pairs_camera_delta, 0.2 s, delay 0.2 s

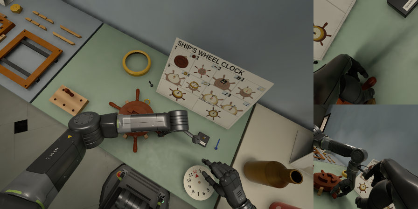R 171 224 559, -54 -32 78, -13 -89 -45, 29, tips 15 16 124, 15 77 126, 6 44 74, -10 40 66, -22 39 60. L 23 130 749, -52 59 61, -38 49 -79, 15, tips 15 -26 124, 16 -68 125, 6 -45 70, -10 -41 63, -21 -40 57. Base. Camera 788, 6 -32 -95

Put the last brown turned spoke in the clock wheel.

R: grip=+1 thumb thumb_x=+0 thumb_y=-1 thumb_z=+0 index index_x=+0 index_y=+0 index_z=+0 middle middle_x=+0 middle_y=-1 middle_z=+0 ring ring_x=+0 ring_y=-1 ring_z=+0 little little_x=+0 little_y=+0 little_z=+0 | L: position x=+7 y=-13 z=-13 rotation rx=+0.7 ry=+0.6 rz=-0.7 grip=+6 thumb thumb_x=+0 thumb_y=+4 thumb_z=+0 index index_x=+0 index_y=-5 index_z=+0 middle middle_x=+0 middle_y=+0 middle_z=+3 ring ring_x=+0 ring_y=+0 ring_z=+2 little little_x=+0 little_y=+0 little_z=+2 | base forward=+0 left=+0 turn_left=+0.0
